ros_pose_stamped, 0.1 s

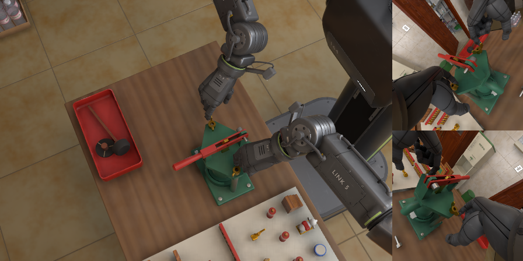R 441 -61 190, 0 0 -100, 94 35 0, 31, tips 12 11 105, 12 72 106, 5 37 62, -8 34 55, -18 33 50. L 432 94 190, 0 0 -100, -94 34 0, 31, tips 13 -11 105, 13 -73 105, 5 -37 62, -8 -34 55, -18 -33 50. Base. Camera 664 347 1148, -14 -36 -92, -90 43 -3
right_pose: {position: {x: 0.4413, y: -0.0608, z: 0.1900}, orientation: {x: 0.572, y: 0.821, z: 0.001, w: 0.000}}
right_gripper: {position: 0.0305}
right_thumb: {thumb_x: 0.0124, thumb_y: 0.0110, thumb_z: 0.1045}
right_index: {index_x: 0.0120, index_y: 0.0716, index_z: 0.1056}
right_middle: {middle_x: 0.0050, middle_y: 0.0367, middle_z: 0.0623}
right_ring: {ring_x: -0.0081, ring_y: 0.0339, ring_z: 0.0553}
right_little: {little_x: -0.0182, little_y: 0.0330, little_z: 0.0499}
left_pose: {position: {x: 0.4315, y: 0.0942, z: 0.1900}, orientation: {x: 0.574, y: -0.819, z: 0.001, w: 0.000}}
left_gripper: {position: 0.0310}
left_thumb: {thumb_x: 0.0128, thumb_y: -0.0111, thumb_z: 0.1045}
left_index: {index_x: 0.0126, index_y: -0.0726, index_z: 0.1052}
left_middle: {middle_x: 0.0055, middle_y: -0.0369, middle_z: 0.0620}
left_ring: {ring_x: -0.0082, ring_y: -0.0336, ring_z: 0.0554}
left_little: {little_x: -0.0175, little_y: -0.0328, little_z: 0.0501}
base: {forward: 0.0000, left: 0.0000, turn_left: 0.000}

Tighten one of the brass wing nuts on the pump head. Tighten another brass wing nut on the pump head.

right_pose: {position: {x: 0.4262, y: -0.0508, z: 0.1906}, orientation: {x: 0.571, y: 0.821, z: 0.000, w: 0.000}}
right_gripper: {position: 0.0278}
right_thumb: {thumb_x: 0.0125, thumb_y: 0.0111, thumb_z: 0.1046}
right_index: {index_x: 0.0126, index_y: 0.0654, index_z: 0.1051}
right_middle: {middle_x: 0.0048, middle_y: 0.0370, middle_z: 0.0623}
right_ring: {ring_x: -0.0082, ring_y: 0.0339, ring_z: 0.0550}
right_little: {little_x: -0.0180, little_y: 0.0330, little_z: 0.0497}
left_pose: {position: {x: 0.4256, y: 0.1111, z: 0.1900}, orientation: {x: 0.575, y: -0.818, z: 0.000, w: 0.001}}
left_gripper: {position: 0.0275}
left_thumb: {thumb_x: 0.0129, thumb_y: -0.0113, thumb_z: 0.1045}
left_index: {index_x: 0.0129, index_y: -0.0652, index_z: 0.1052}
left_middle: {middle_x: 0.0055, middle_y: -0.0368, middle_z: 0.0616}
left_ring: {ring_x: -0.0082, ring_y: -0.0335, ring_z: 0.0553}
left_little: {little_x: -0.0173, little_y: -0.0328, little_z: 0.0502}
base: {forward: 0.0000, left: -0.0001, turn_left: 0.000}
